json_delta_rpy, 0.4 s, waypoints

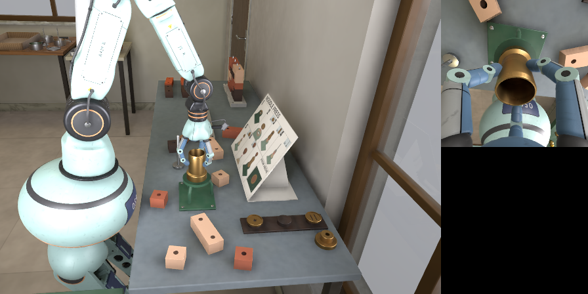R 286 61 147, 0 0 -100, -36 -93 0, 47, tips 0 -29 144, 30 11 145, -26 21 145. Base. Camera 236 -897 728, 11 87 -48, 99 -11 4

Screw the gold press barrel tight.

{"arm": {"position": {"x": 1.0, "y": 0.2, "z": 2.0}, "rotation": {"roll": 0.0, "pitch": 0.0, "yaw": -2.5}, "grip": 0.23, "thumb": {"thumb_x": 0.0, "thumb_y": 25.0, "thumb_z": -12.0}, "index": {"index_x": -43.2, "index_y": -2.9, "index_z": -23.0}, "middle": {"middle_x": 30.0, "middle_y": -35.8, "middle_z": -24.9}}, "base": {"forward": -0.1, "left": 0.0, "turn_left": 0.0}}
